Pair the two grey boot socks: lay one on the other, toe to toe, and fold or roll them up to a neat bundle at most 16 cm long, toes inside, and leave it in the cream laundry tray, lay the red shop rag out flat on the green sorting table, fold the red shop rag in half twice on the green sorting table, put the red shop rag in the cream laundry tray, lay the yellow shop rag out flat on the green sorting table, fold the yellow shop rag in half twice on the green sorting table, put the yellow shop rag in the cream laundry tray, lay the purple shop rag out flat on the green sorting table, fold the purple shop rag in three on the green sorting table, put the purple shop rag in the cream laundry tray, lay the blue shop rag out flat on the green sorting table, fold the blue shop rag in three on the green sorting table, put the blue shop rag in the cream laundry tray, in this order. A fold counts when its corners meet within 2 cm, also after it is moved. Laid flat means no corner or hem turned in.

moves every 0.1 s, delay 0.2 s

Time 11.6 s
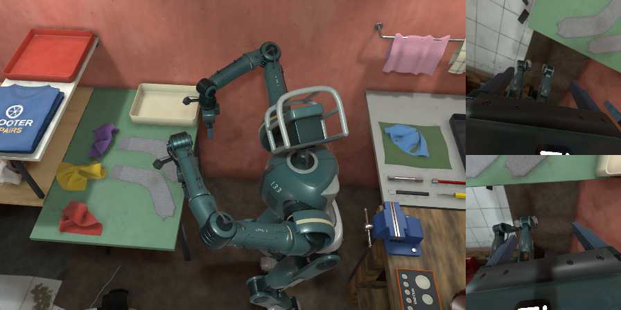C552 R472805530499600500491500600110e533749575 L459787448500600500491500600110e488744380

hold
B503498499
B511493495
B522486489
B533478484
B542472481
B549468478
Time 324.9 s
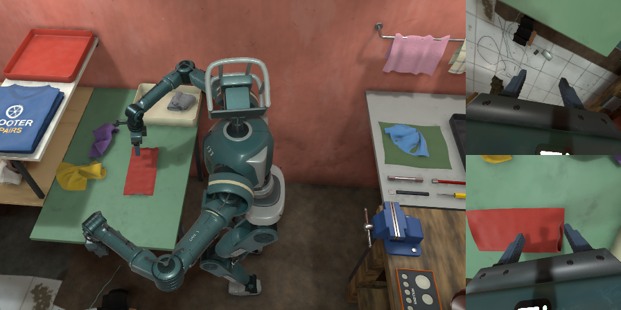C552 R386848539485599494478502598079e446786595 L388833402500600500600500509066e452773361

R496500507497484504500
R496500507497484504500
R496501507497484503496
R496502507497484503500
R496501507496484504500
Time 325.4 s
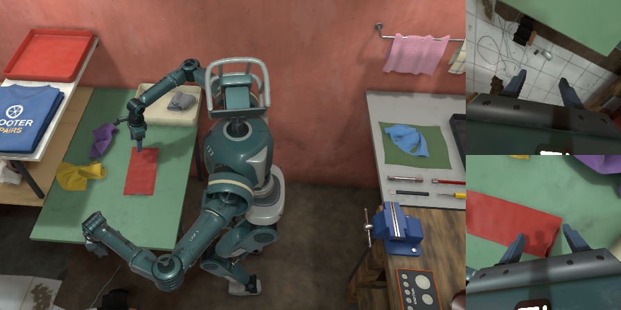C552 R384848543481597484450505587076e451788600 L388833402500600500600500509066e452773361

R496501507496484504500
R496501507497483504497
R496501507497483503500
R496500506497484503500
R496501506497484504500
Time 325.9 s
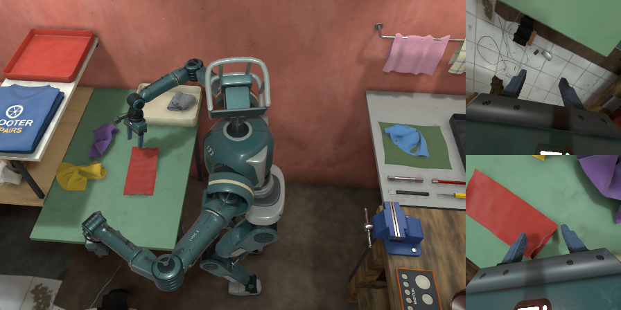C552 R382849546482594472426505567069e454790602 L388833402500600500600500509066e452773361

R496501507497484504496e502501501
R496501507497484504500
R496501507497484504500
R496501506497483504500
R496501507497483504497
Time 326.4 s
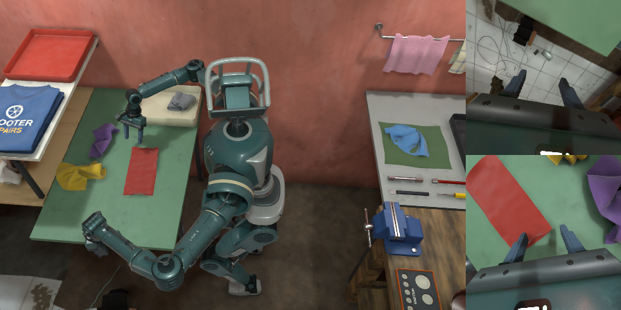C552 R380849550485591462410503543065e455791602 L388833402500600500600500509066e452773361

R496500507497484503500
R496501507497484503500
R496501507497484504500
R496501506497485504500
R498500504498490502500
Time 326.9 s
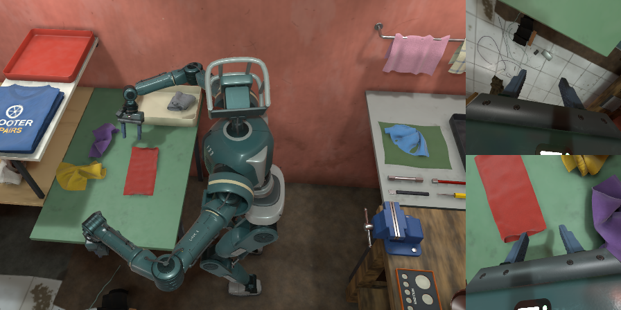C552 R378850554492588453401499514062e453794600 L388833402500600500600500509066e452773361

hold
hold
R500500500
R500500499501502500496
R502497491502507498500
R505494483504512495500e500491502
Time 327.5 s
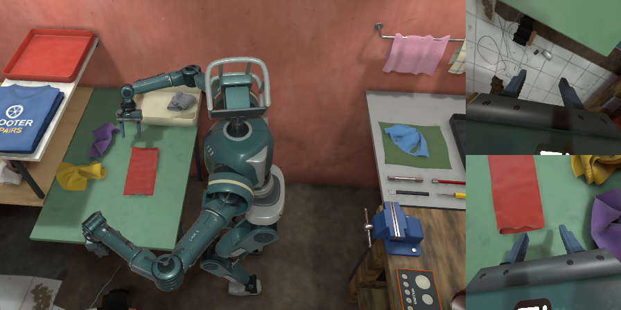C552 R377850556497587450400496499062e451795598 L388833402500600500600500509066e452773361

R506493479505515493500
R505493478505515493495
R506495477505515493500
R506496477505516494500
R505496477505516494500
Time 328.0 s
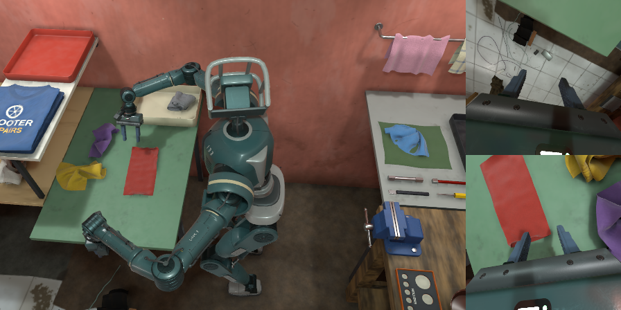C552 R379847547495590457402503519053e451791599 L388833402500600500600500509066e452773361

R505497477504515493495
R505498476504515493500
R506498476505516493500e488493489
R506499476505516493500e486491487
R505499476505516494496
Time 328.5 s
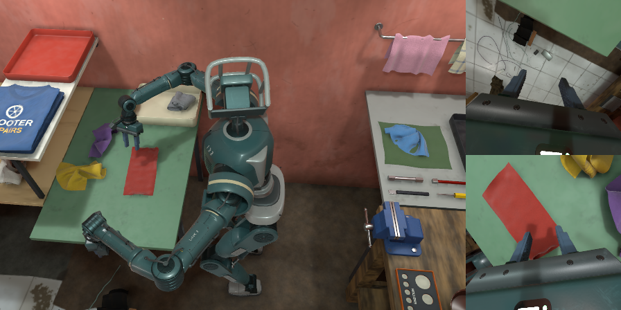C552 R382845535495594466412512547048e446789595 L388833402500600500600500509066e452773361

R506500475505516494500
R506500474505516495500
R506501471505516497500
R506502468505516498497
R507504466506516498500
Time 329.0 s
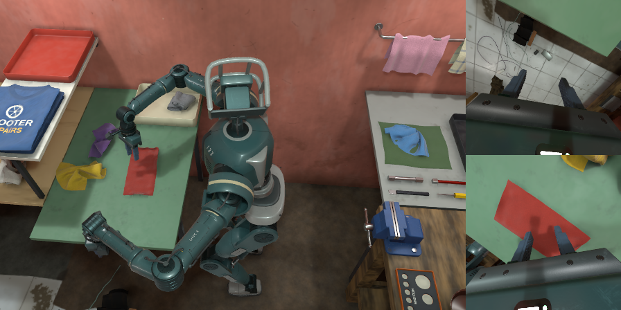C552 R385845521497597476432515571044e439786587 L388833402500600500600500509066e452773361

R507505466506517498500
R507506465505517498500e484497470
R506507466505517498497e485497468
R506508468506516498500e486498466
R506508471506516498500
